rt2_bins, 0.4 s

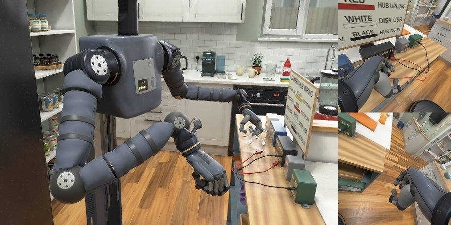R 451 -164 138, 0 0 -100, 100 0 0, 4, tips 18 33 106, 18 61 108, 6 43 74, -10 40 66, -22 39 59. L 393 443 98, -4 -67 -74, -100 -2 8, 11, tips 18 -28 106, 18 -65 107, 6 -44 74, -10 -40 66, -22 -39 60. Base. Camera 705 -844 607, -48 83 -30, 86 50 1

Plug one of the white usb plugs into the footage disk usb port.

0 128 128 128 128 128 128 245 128 128 128 128 128 128 128 128 128 128 128 128 128 128 128 94 191 123 155 120 142 226 128 128 128 128 128 128 128 128 128 128 128 128 128 128 128 128 128 128
